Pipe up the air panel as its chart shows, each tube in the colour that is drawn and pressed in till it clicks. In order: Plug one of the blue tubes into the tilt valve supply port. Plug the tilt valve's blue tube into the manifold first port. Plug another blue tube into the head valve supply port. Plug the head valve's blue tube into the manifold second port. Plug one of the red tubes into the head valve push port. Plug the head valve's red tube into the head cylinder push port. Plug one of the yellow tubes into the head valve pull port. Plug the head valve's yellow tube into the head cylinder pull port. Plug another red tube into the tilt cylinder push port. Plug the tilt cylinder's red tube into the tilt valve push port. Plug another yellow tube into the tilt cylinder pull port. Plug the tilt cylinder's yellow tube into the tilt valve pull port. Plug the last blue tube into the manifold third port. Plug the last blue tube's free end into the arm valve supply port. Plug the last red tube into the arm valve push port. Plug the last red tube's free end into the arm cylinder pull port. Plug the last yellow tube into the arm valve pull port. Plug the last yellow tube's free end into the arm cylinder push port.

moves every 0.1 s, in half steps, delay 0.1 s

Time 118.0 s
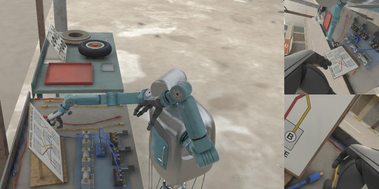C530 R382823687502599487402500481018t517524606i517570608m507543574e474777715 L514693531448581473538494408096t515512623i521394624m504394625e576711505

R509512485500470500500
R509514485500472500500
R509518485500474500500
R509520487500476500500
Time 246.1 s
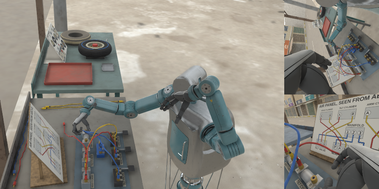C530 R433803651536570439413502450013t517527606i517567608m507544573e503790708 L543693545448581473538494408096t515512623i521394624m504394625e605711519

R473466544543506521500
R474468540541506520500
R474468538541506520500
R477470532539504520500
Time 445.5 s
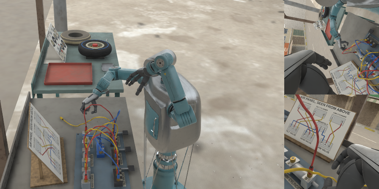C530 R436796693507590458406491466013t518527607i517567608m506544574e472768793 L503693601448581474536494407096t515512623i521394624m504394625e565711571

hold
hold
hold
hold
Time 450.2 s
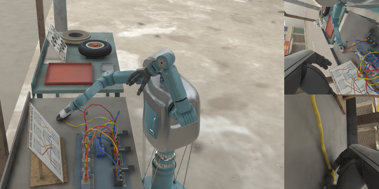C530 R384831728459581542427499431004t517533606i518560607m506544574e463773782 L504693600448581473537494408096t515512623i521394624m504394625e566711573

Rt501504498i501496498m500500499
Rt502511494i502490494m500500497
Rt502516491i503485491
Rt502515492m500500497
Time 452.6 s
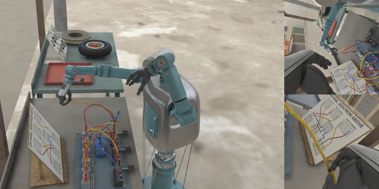C530 R400783700516598492442503418002t518534606i519558608m506545562e455755774 L504693600448581473538494408096t515512623i521394624m504394625e566711573

R526456419481488470500
R527458416481488470500
R527462412481488470500
R530470410482488468500
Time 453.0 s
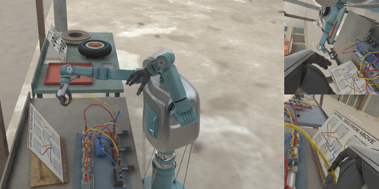C530 R407774682539590481451503413002t518534606i519558608m506545562e452753758 L504693600448581473538494408096t515512623i521394624m504394625e566711573

R534476411482488468500
R539488414484488468500
R544504419483488470500
R552530431485490471500
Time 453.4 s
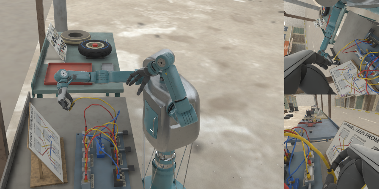C530 R416769664561575475460502408002t518534606i519558608m506545562e452750738 L504693600448581473538494408096t515512623i521394624m504394625e566711573

R560554444487492473500e505554487
R560576465488494477500e501574516
R556590482491494482500t501507497i501492495m500500501e507584528
R548596495494496487500t501509496i501490494
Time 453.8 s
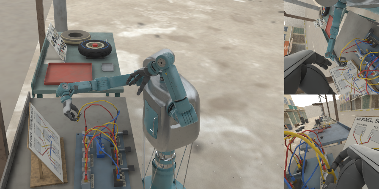C530 R429781653575560473466501406002t518534606i519558608m506545562e454760733 L504693600448581473537494407096t515512623i521394624m504394625e566711573

R541594498496498489500t501508497i501491495
R532586504498500491500t501506498i501493496
R523574507497498493500
R515558505t501506497
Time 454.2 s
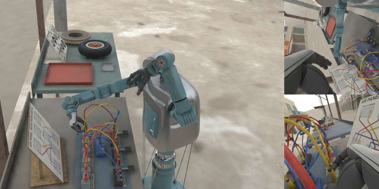C530 R437800653580553473468501405002t518534606i519558608m506545563e457776738 L504693600448581473537494407096t515512623i521394624m504394625e566711573

R511544504
R506522503
hold
R500500500
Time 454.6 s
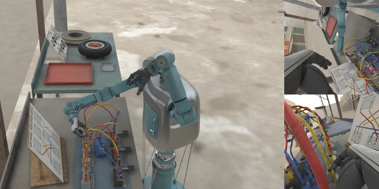C530 R439807654581552473468500405002t518534606i519558607m506545563e459781738 L504693601448581473537494407096t515512623i521394624m504394625e566711573

hold
hold
R496502497496500501500
R495506495493500503500
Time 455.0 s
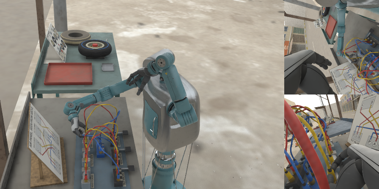C530 R439808654581553473468500405002t518534606i519558607m506545563e459781738 L504693601448581473537494407096t515512623i521394624m504394625e566711573

R497508495
R500508500
R500508500
R500508500
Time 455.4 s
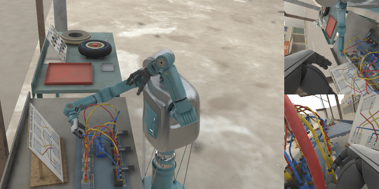C530 R439809653580553472468497405002t518534606i519558607m506545563e459782737 L504693600448581473537494408096t515512623i521394624m504394625e566711573

hold
Rt500507497i501492495
Rt500509496i501490494
Rt501511495i502488493
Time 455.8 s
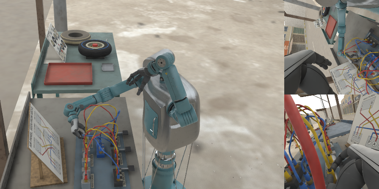C530 R439810653580553472468497405002t518534606i519558607m506545563e459782737 L504693601448581473537494407096t515512623i521394624m504394625e566711573

R500504502498500500500t501514493i503486491
R502508502494500501500t501516492i503485490
R502512502491500502500t501517491i503484489
R502516502491500504500
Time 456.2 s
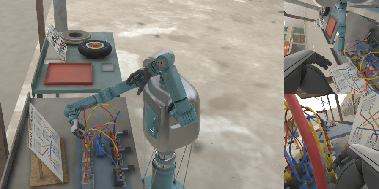C530 R439810653580552470469494405002t519534606i519558607m506545563e460783737 L504693601448581473537494407096t515512623i521394624m504394625e566711573

R501516504491500502500
R501520506491500502500
R501522506493500503500
R499526504
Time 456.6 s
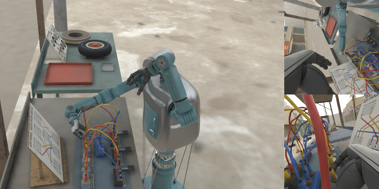C530 R439811653579552466469486406001t520535606i518558607m506545563e461785738 L504693601448581473537494407096t515512623i521394624m504394625e566711573

R499528504500500500500
Rt499515492
R501520504
Rt499516491i503484491
hold
R501518504t499514493i503486493
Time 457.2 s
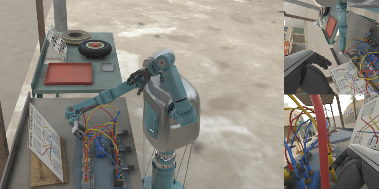C530 R439813653578552465469484406001t521536605i519558607m506545563e461786737 L504693600448581473537494408096t515512623i521394624m504394625e566711573

R502510502t499506497i501494497
R502500502t500499500i500499500
R502498500t500498500i500501500
R502498500t500497501i500501500
R488488508t500497501i500502499
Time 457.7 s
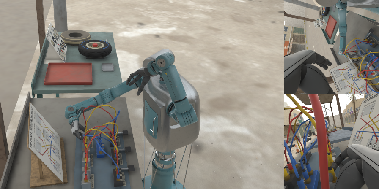C530 R439812653578552466469485406003t521534605i519559608m506545563e461786738 L504693600448581473537494407096t515512623i521394624m504394625e566711573

R468476518t499495501i499504499
R446460534500502500500t498495500i499507499m500499505
R437450551500504500500t497496500i499505500m500500506
R440446568500508500500i500503501m500500506
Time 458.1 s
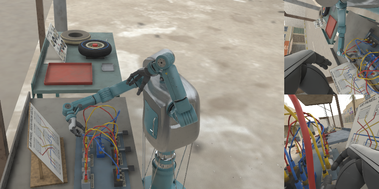C530 R432808657578552466468485406010t520529606i518564607m506544564e459781736 L504693600448581473537494407096t515512623i521394624m504394625e566711574

R449446582500510500500m500500506e482474562
R465452597500514500500t499500500i500500501m500499505e492496602
R481458606500520500500e505512629
R495466607500522500500m500500502
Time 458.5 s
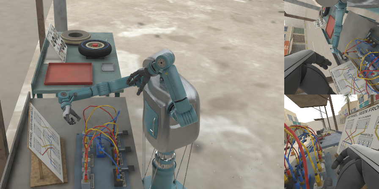C530 R421796674575552460461485409013t518527606i518567608m506544572e456776749 L504693600448581473537494407096t515512623i521394624m504394625e566711573

R506470603500520500500
R511476590500518498500
R512480576500516498500
R509486561498512500500
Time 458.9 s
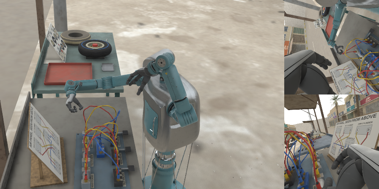C530 R421790695568553449448486416013t517527606i517567608m506544574e462778775 L504693601448581473537494407096t515512623i521394624m504394625e566711573

R507490546498510500500
R505494525
R502498509500502500500
hold
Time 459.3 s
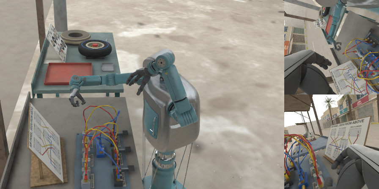C530 R423787705564552443441485421013t517527606i517567608m506544574e467778786 L504693601448581473537494407096t515512623i521394624m504394625e566711573

hold
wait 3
R500502500
hold
hold
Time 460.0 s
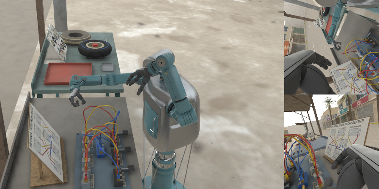C530 R423787705564552443441485421013t517527606i517567608m506544574e467778786 L504693600448581473537494407096t515512623i521394624m504394625e566711573

hold
hold
hold
hold
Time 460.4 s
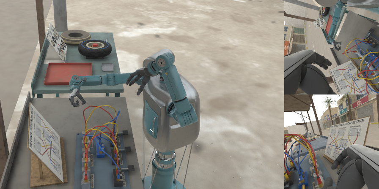C530 R423788705564552443441485421013t517527606i517567608m506544574e467778786 L504693600448581473537494407096t515512623i521394624m504394625e566711573

hold
hold
hold
hold
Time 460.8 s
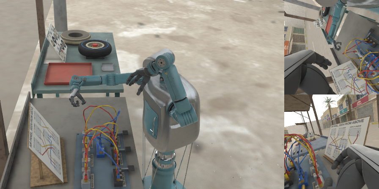C530 R423788705564552443441485421013t517527606i517567608m506544574e467778786 L504693600448581473537494407096t515512623i521394624m504394625e566711573

done
